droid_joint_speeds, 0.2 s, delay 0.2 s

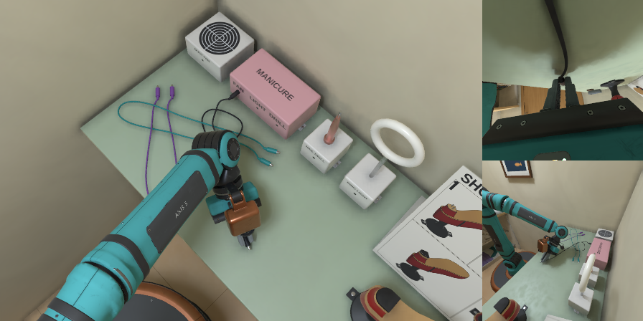R joints -42 -3 120 -34 96 137, 455 185 875, 2 -73 -68, 100 3 0, 11. Camera 369 -20 1844, 14 37 -92, 93 -36 0

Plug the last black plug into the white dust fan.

[-0.29, -0.02, -0.11, -0.21, -0.13, -0.41, 1.00]
